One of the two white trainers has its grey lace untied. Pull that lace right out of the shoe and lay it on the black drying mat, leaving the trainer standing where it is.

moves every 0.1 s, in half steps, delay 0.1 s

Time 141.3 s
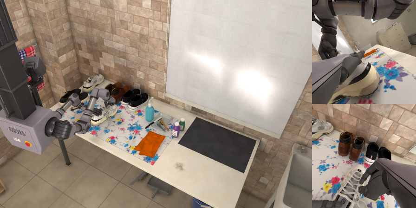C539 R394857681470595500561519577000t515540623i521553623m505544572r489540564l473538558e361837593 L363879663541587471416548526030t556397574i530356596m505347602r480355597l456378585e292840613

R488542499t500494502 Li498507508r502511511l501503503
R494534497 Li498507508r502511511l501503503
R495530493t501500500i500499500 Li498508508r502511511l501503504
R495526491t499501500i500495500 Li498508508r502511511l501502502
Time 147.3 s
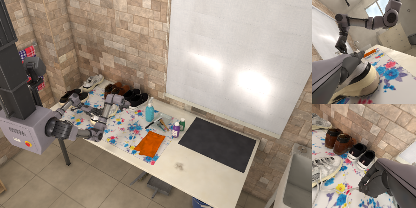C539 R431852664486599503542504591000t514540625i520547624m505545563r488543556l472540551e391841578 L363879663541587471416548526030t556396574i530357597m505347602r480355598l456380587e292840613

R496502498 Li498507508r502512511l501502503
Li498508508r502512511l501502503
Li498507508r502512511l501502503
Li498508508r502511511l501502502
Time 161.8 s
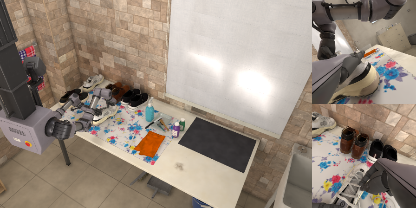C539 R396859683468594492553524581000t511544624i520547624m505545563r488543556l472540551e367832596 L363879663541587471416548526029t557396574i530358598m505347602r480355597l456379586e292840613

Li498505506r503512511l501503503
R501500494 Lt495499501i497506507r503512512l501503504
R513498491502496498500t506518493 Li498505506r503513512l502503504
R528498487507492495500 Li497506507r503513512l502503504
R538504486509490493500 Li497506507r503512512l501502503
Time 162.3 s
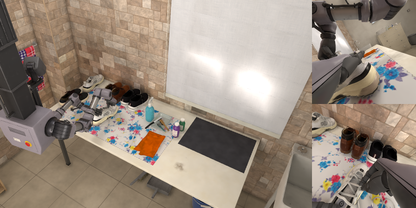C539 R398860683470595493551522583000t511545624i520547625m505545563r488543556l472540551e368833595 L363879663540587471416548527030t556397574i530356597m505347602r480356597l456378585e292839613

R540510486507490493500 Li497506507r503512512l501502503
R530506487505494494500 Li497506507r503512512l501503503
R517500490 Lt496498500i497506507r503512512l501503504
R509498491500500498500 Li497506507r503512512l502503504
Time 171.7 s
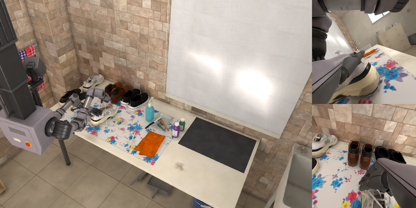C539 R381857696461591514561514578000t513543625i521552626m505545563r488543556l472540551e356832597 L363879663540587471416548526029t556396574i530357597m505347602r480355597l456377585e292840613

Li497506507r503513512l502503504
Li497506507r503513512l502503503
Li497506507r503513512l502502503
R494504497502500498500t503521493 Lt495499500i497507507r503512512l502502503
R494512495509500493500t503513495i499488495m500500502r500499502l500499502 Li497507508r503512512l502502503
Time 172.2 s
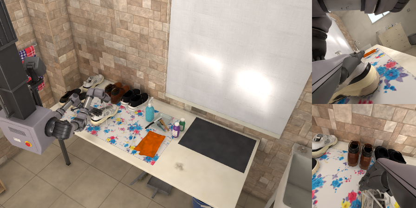C539 R381857696461591514561514578000t513543625i521552626m505545563r488543556l472540551e356832596 L363879663540587471416548526030t556396574i530356596m505347602r480356598l456378585e292840613

R495520493515500488500t502496499i501505499m500498506r500499505l500499504 Li497507507r503512512l502502502
R497518492513500489500t501482500i501516500m500500507r500498509l501498508 Lt496498500i497506507r503512512l502502502
R496508496509500495500t502481499i502520500m500500506r500498508 Lt495498500i497506507r503513512l502503503
R500496504511500491500t501483499i502515500m500500506r500499505 Lt494498500i497506507r503513513l502503504
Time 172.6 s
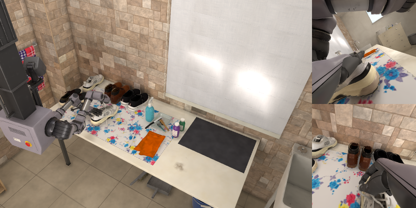C539 R381860696467592521562504578000t514539625i521555625m505544568r488541561l473539555e353836593 L363879663540587471416548526029t556396574i530357597m505347602r480355597l456378585e292840613

R505490511518500486500t500493499i500505500r500500502l500500502 Lt495499500i497507507r503513513l502503504
R507478509516500486500t500498500r500500501 Li497507508r503513513l502503504
R512466503509500487500t500506500 Lt497499500i497506507r503512512l502502503
R517458494497502492500i500496500 Lt499500500i497506507r503512512l502502503
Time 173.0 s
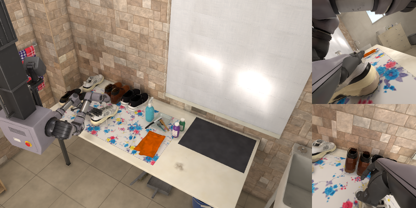C539 R383856698476592531562490578018t515523624i522569626m505544574r489540566l473538559e351837591 L363879663540587471416548526030t556396574i530357597m505347602r480355597l456378585e292840613

R522460478486504498500t500506500i499493500 Li497507507r503512511l502502503
R534472461477506506500t501505500i500494500 Li497507508r503512511l502503504
R542490446473506509500t501505500i499494500 Lt499500500i497506507r503512511l502503504
R545502439471508511500t501504500i500495500 Lt500500501i497505506r503513512l502503504
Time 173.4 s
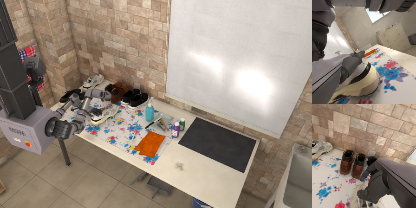C539 R390849693477595522564497577008t515530624i522563626m505544574r489540566l473538560e356835594 L363879663540587471416548526030t556397574i530357597m505347602r480355597l456377585e292840613

R543506438471508511500i500497499 Lt494498501i497506507r503512512l502503503
R524506460481504508500t500507498i499492497m500500499r500500499l500500499 Li497507507r503512512l502503504
Rt500500499i500499500m500499500r500501500l500499500 Lt497499500i497507507r503512512l502503503
Rt500505499i499495499m500500499r500500499l500500499 Lt497499499i497507507r503512512l502503503
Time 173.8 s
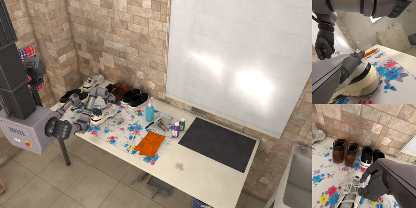C539 R397849683472596509567513574000t515536624i521556624m505544574r489540566l473538559e362835594 L363879663541587471416548526030t556397575i530357597m505347602r480355598l456378585e292840613

R496502498498500500500t501508497i499492497m500500497r500500497l500500498 Li497506507r503512512l502503503
Rt502514495i499486494m500500497r500500497 Lt498499499i497505506r503513512l502503503
Rt500496502i501506502m500500501r500500501l500500501 Lt499500500i497506507r503512512l502503504
R494504495m500500503 Lt500499500i497506507r503512512l502503504
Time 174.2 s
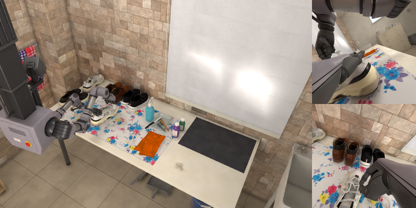C539 R397849683472596508567513573000t515541622i521551623m505543571r489540563l473538557e363834594 L363879663540587471416548526030t556397574i530357597m505347602r480355597l456379586e292840613

R489516493500508502500t500494502i501506502 Li497506507r503513512l502503504
R479536488499522508500i500502501r500500501 Lt498499500i497506507r503513512l502503504
R473550485499530512500 Lt494499500i497507507r503513511l502502503
R473554487499528510500 Li497507507r503512511l502502503
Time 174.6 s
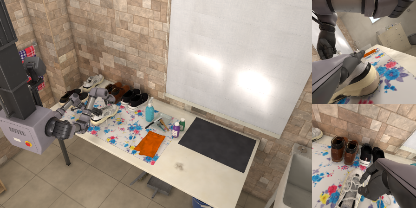C539 R395853682470595511573516566001t515535624i521558625m505543574r489540566l473538559e359837592 L363879663540587471416548526030t557396574i530356597m505347602r480356598l456379586e292840613

R481552492499518506500 Li497506507r503512511l502502503
R487552495 Lt499500500i497506507r503512512l502502503
R494542495 Lt495498501i497506507r504514513l502503504
R494534497500502500500 Lt500500501i497506507r504514513l502502503
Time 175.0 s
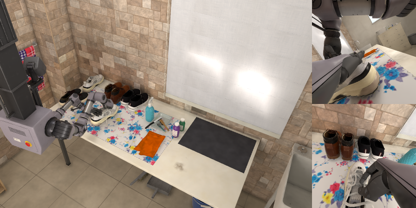C539 R392864681467593514579519558001t515535624i521558626m505543574r489540566l473538559e356840589 L363879663540587471416548526030t556397574i530357597m505347602r480356597l456377585e292840613

R496520498 Li497506507r503513512l502503504
Lt495498500i497506507r503513512l502503504
Li497506507r503513512l502504504
Rt500501500i500499500 Li497506507r503513512l502504504
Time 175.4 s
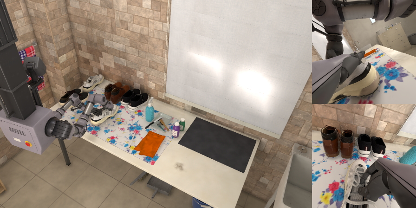C539 R392866682468594514580519557001t515534624i521557625m505543574r489540566l473538559e356841589 L363879663540587471416548526030t556397575i530356596m505347602r480356598l456378586e292840613

Rt500504500i500495500 Li497506507r503513513l502503503
Li497506507r503513513l502502502
Rt499504500i499494500 Li497506507r503513512l502502503
Rt499504500i499494499 Li497506507r503513512l502503503
Rt499504500i499494498 Lt495498499i497507507r503513512l502503503
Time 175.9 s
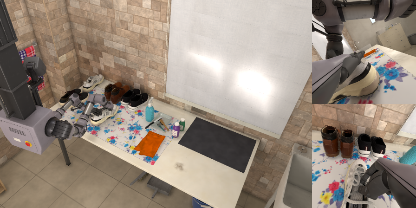C539 R392867682468594514580519557000t516538624i521553626m505543574r489540566l473538559e356841588 L363879663540587471416548526030t556396575i530356596m505347602r480355598l456379586e292840613

Rt500505500i500494498 Li497507507r503513512l502502503
Rt500503500i500498500 Li497507507r503513512l501501502
Rt500508497i499494498m500500499r500500499l500500499 Li497506507r503513513l501501502
Rt501515494i499486494m500500497r500500497l500500497 Li497507507r504513513l502502503
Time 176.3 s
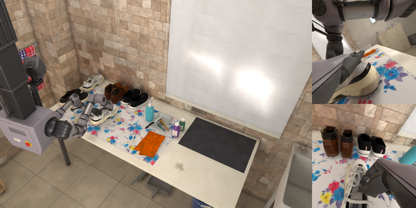C539 R392866681468594514580519557000t515538625i521550625m505543574r489540566l473538559e356841588 L363879663540587471416548526029t556396573i530358598m505347602r480355597l456378585e292840613

Rt502521492i499482491 Lt495499501i497506507r504513513l502502503
R496504496t502518494i499485493m500500497r500500497 Li497506507r504513513l502502503
Rt502519493i499484492m500500497r500500497l500500498 Li497505506r504513513l502503504
Rt502519493m500500497l500500498 Li497506506r504513512l502503504
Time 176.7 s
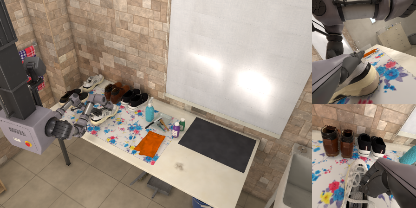C539 R392867681468594514580519557000t515540625i520547625m505544571r489540563l473538557e356841588 L363879663540587471416548526029t556396574i530357597m505347602r480355597l456377585e292840613

Rm500500497r500500497l500500498 Lt497499500i497506507r503512512l502503504
R498502496498498500500m500500497r500501497l500501498 Li497506506r503512512l502503503
R496488498498494500500m500500497l500501498 Li497505506r504513512l502502503
R496472502500488502500m500500497r500501498l500501498 Li497505506r503512512l502503504
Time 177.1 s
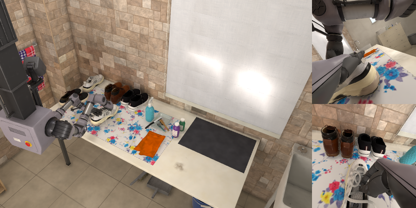C539 R392866681468594513579519558000t514540624i520547625m505544567r488541559l473538554e356840589 L363879663540587471416548526029t556396574i530358598m505347602r480355597l456378585e292840613

R496460504502484502500m500500497r500501498l500501498 Li497505506r503512512l502503504
R496462502500486500500 Li497506507r504513512l502504504
R494478499500490500500m500501498r500501499l500501499 Li497506507r503512511l502504504
Rr500501499l500501499 Li497506507r503512511l502503503
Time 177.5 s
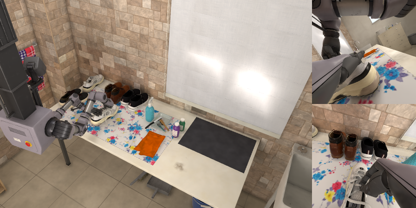C539 R392859682466594510573519565000t513542624i520547625m505544564r488542557l472539552e358838591 L363879663541587471416548526030t556396574i530357597m505347602r480355598l456378586e292840613

Li497506507r503513512l502503503
Li497507507r504513512l502502503
Li497507508r504513512l502502503
Li497507507r504513512l502501503
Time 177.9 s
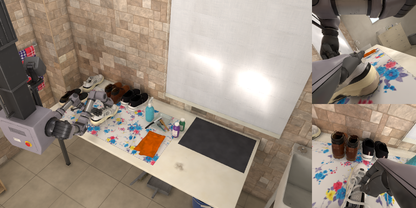C539 R392859682466593510573519566000t512542624i520547625m505545563r488543556l472540551e358838591 L363879663540587471416548526030t556396574i530357597m505347602r480355597l456379586e292840613

Li497506506r504513512l502502503
Li497506507r504513512l502503503
Li497505506r504513512l503506507
Li497505506r504513512l503507508
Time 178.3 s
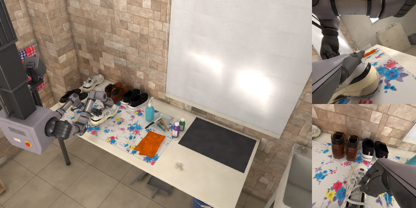C539 R392859682466593510573519566000t512542624i520547625m505545563r488543556l472540551e358838591 L363879663541587472416548527029t556397574i530358598m505347602r480356598l455377584e292840613

Li497504505r503512512l502504504
Li497504504r503512511l502503503
Li497504504r503511510l502503502
R492498499 Li497504504r503510509l502503502
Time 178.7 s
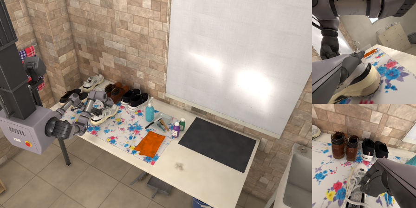C539 R392859682466593510573519566000t512542624i520547625m505545563r488543556l472540551e358838591 L363879663541587473417548527029t556397574i530358599m505347602r480357599l456378585e292840613

R482478514504492502500 Li497503503r503510509l502503502
R475458529508486503500 Li497503504r503509509l502504502
R470450537508484501500 Li497503504r503510510l502504503
R467452541510484501500 Li497503504r503510510l502505503
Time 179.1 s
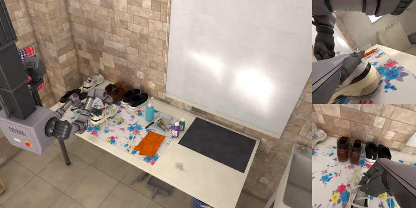C539 R388852688464593511567517572000t511542624i520546624m505545563r488543556l472540551e358834595 L363879663541587472416548526030t556396574i530356596m505347602r480355597l456379586e292840613

R467460543510482503500 Li497505506r503511511l502503502
R465472546512482503500 Li497505506r503511511l501501500
R460488550514482504500 Li497505506r503511511l501501501
R456504552514482504500 Li497506507r503511512l501499500
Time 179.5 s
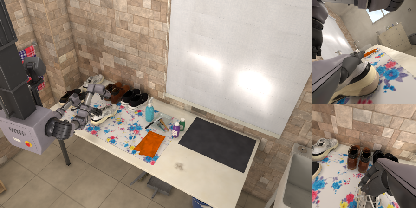C539 R381846698461591514557512581000t511543624i520545624m505545563r488543556l472540551e358828600 L363879663540587471416548525030t556396574i530356595m505347602r480355597l456381586e292840613

R456512552514480504500 Li497506507r504512512l501500501
R461514548514482504500 Li497506508r504512512l501500501
R475510529 Li497507508r504512512l502501502
Li497507508r504512512l502501502
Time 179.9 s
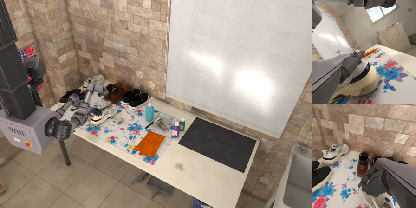C539 R374847708458589516547506588000t510544623i520544623m505545563r488543556l472540551e358823603 L363879663540587471416548525031t556397574i531354594m505347602r480355597l456379585e292840613

Li497506508r504512512l502501502
Li497507508r504512512l502501503
Li497508508r504512512l502501502
R494508495502500500500 Li496509510r504512512l502502503
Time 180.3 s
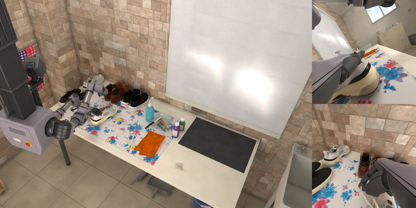C539 R374847708458589517547506588000t510545623i520544623m505545563r488543556l472540551e358823603 L363879663540587471416548526031t556397574i530355595m505347602r480355597l456378585e292840613

R491526489504500498500 Li497508508r504513512l502501502
R486544482506500497500t506514495i499488494 Li497507508r504513512l502502503
R484552480506500497500t506505498i500497498m500500503r500499503l500499502 Li497507507r504513512l502501503
R488546483508500497500t504490501i501513502m500499506r500497506l500499504 Li497507507r504512512l502502503
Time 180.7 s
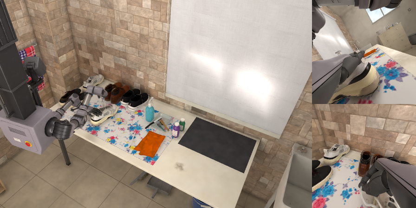C539 R372854706459589520547501588000t510545623i520544623m505545563r488543556l472540551e355829599 L363879663541587472416548526029t556397574i530357597m505347602r480355597l456377585e292840613

R494538485508500497500t502480501i502522502m500499510r500499507l501498508 Li497506507r504512512l502502503
R497528488506500497500t503479501i502523502m500499508r500499506 Li497505506r504512512l502501502
R497516492t502485501i501516501m500500506r500500505 Li497506507r504513512l502502502
R498502498504500498500t502495500i501506500r500499503 Li497506507r504513512l502502502
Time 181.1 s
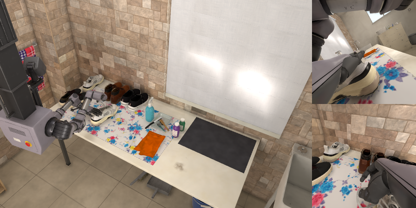C539 R372860704461589524547497588013t513527624i522566625m505543573r489541564l473538559e353834595 L363879663541587472416548526030t556397574i530357597m505347602r480355597l455376583e292840613

R505490511515500492500 Li497506507r504513512l502502503
R514480516522500486500 Li497507508r504513512l502503504
R522460504507504491500 Li497507508r504513512l502503504
R530446487490510495500t500502500i500499500 Li497507508r504513512l502504504
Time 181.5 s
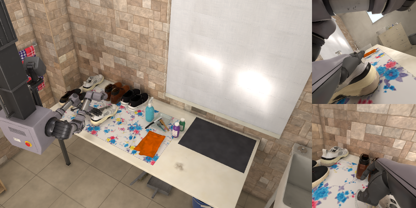C539 R376855706467589532547485587017t515524624i522569625m505544575r489540566l473538559e353834594 L363879663541587471416548526030t556397574i530356596m505347602r480356597l456378585e292840613

R540450466480514498500t500506500i500496500 Li497507508r504513513l502503504
R548476445474518501500t500509500i499492500 Li497507508r504513513l502502503
R558494430472522503500t500502500i500497500 Li497508508r504513513l502502503
R563504424470524503500t501505499i500495499m500500499r500500499 Li497508508r504512512l502503503
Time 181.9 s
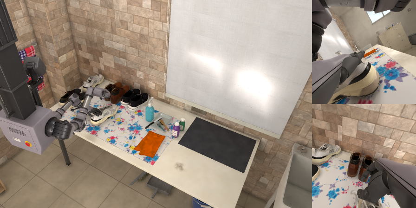C539 R384848699471593523556497583008t515530624i522564625m505544575r489540566l473538559e355833596 L363879663541587472416548526030t556397574i530356596m505347602r480355598l456378585e292840613

R565510421468524502500t500499500i500499500r500500501 Li497508508r504512512l502502503
R558508430472520501500t500502500i500497500 Li497507507r504513512l502502503
R533506455482512500500t500502501i500498501r500500501 Li497506507r504513512l502502503
R510504481i500497500m500500501 Li497506507r504512512l502502503
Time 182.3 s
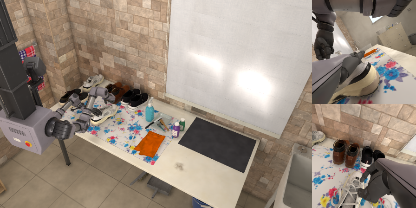C539 R398849683472596509569513572005t515532624i522561625m505544574r489540567l473538559e362835594 L363879663541587472416548526029t556397574i530358598m505347602r480356598l456377585e292840613

Rt500504499i499495499m500500499r500500499 Li497505507r504512512l502502503
Rt501512497i499488496m500500497r500500497l500500498 Li497506507r504512512l502502503
Rt500503499i500498499m500500501r500500499l500499500 Li497507508r504512512l502502503
Rt500505499i500496499m500500499r500500499l500500499 Li496508509r504512511l502503504
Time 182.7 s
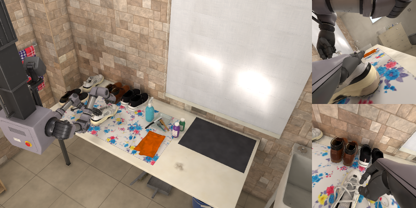C539 R398849683472596508569514571000t516539623i521553623m505544572r489540565l473538558e363835594 L363879663541587472416548526031t556397574i531354594m505347602r480356599l456377585e292840613

Rt499494502i500506503m500500502r500500502l500500502 Li496509511r504511510l502503503
Ri500505502l500500501 Li496509510r504511510l502503503
Rr500500501 Li496509510r503510510l502502501
Rt500498500 Li496508509r503511510l502502502
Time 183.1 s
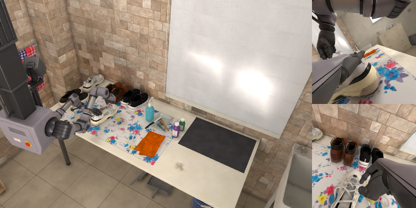C539 R398849683472596508569514572000t515535624i521558626m505543574r489540566l473538559e363834594 L363879663541587471416548526030t556397574i530356596m505347602r480356598l456379586e292840613

Li497508508r504511510l502503503
Li497508508r504511511l502501502
Li497508508r504511511l502501502
R487516495500508504500t500501500 Li497508507r504511511l502501502
R471540493501518510500 Li497508508r504512511l502502503
